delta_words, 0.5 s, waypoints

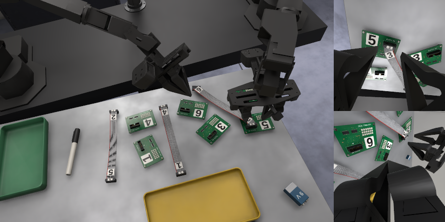R 5 532 407, 62 67 -41, 76 -65 8, 0. L 166 575 354, -2 100 3, -99 -2 -14, 40. Camera 630, -8 83 55, 100 9 0

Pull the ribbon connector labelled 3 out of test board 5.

R right 80 down 46 near 23 tipnear 27 ccw 17 tipleft 11 L down 1 tipaway 0
